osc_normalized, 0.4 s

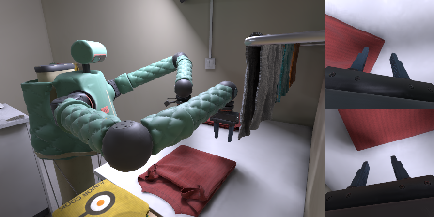R 778 -218 916, -1 1 -100, -81 59 1, 52. L 599 -135 916, -2 -3 -100, 40 92 -3, 52. Base. Camera 610 -988 1285, -12 95 -29, 99 11 -4

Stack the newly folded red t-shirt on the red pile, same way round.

[-0.002, -0.103, -0.097, -0.023, 0.074, 0.833, 0.05, 0.044, -0.048, -0.105, -0.067, 0.021, -0.083, 0.06, 0.000, 0.000, 0.000]
